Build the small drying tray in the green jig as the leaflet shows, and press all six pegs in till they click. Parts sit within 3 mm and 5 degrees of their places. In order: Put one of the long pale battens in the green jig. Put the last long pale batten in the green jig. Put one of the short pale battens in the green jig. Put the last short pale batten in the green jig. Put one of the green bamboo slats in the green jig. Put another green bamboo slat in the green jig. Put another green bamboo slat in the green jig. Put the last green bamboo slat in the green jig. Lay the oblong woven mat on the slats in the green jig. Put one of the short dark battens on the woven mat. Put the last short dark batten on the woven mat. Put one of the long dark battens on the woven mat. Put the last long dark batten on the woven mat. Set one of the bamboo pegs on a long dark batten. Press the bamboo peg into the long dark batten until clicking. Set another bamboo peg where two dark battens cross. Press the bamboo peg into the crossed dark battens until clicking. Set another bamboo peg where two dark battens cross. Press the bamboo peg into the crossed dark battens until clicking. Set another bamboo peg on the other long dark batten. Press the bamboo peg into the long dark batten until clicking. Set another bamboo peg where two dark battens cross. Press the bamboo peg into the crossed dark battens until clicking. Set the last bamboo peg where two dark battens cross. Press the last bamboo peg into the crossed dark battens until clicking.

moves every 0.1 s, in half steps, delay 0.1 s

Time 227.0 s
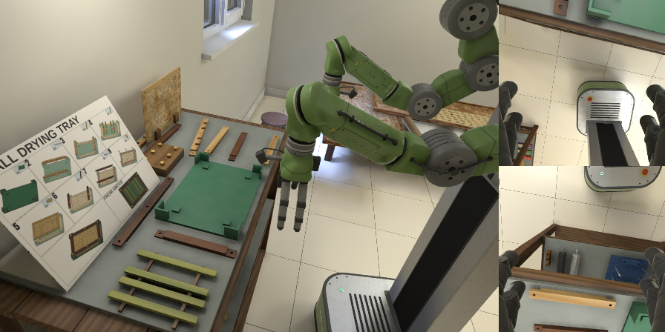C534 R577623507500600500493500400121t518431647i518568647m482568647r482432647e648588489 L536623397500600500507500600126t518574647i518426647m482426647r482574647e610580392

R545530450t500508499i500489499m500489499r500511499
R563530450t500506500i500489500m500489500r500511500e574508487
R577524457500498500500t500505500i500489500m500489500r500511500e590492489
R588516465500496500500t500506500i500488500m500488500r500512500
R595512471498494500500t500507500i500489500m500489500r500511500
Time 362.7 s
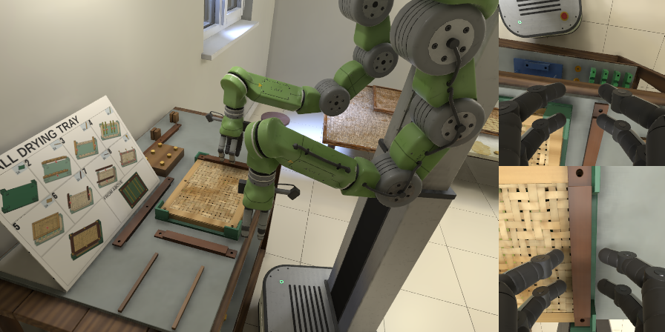C534 R499644480498600500525501597035t519475647i518525647m482525646r482475646e576592494 L513643395500600500484500401032t518524646i518476646m482475646r482524646e587600397

R537482512498534498500 L392512499500512502500
R545486517498550500500 L394516499500512502500
R549486517500562500500 L401520502500510502500
R551486515500568498500 L419524502500506502500
R551486513500570498500 L441526502
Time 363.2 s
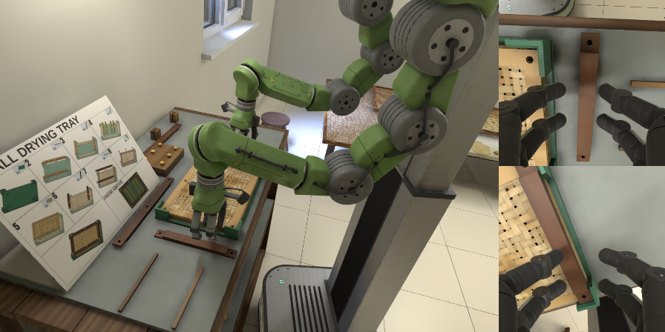C534 R510640484498600499565502576035t519474647i518525647m482526647r482475647e586592496 L486648395501600500475500403032t518524646i518476646m482475646r482524646e561600396

R551488513500570498500 L468526501
R551488513500570498500 L488520501
R551490511500570498500 L500512502
R549490509498570500500
R547492509500570500500 L502500500
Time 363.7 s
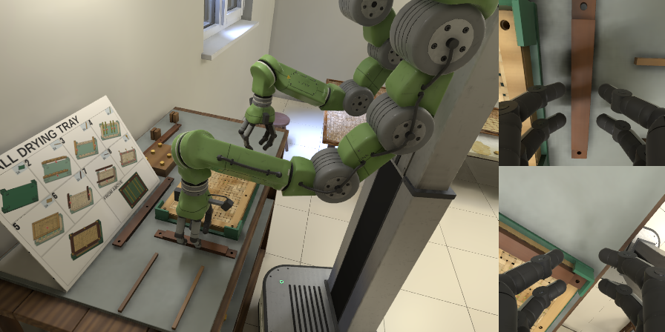C534 R522637487498600499597502522035t519474647i518525647m482526647r482475646e598592498 L481652395500600500475500403032t518524646i518476646m482475646r482524646e558600396

R546492507500570498500
R544492504500568498500
R544494506500568498500
R544494506500568498500
R544496504498568498500
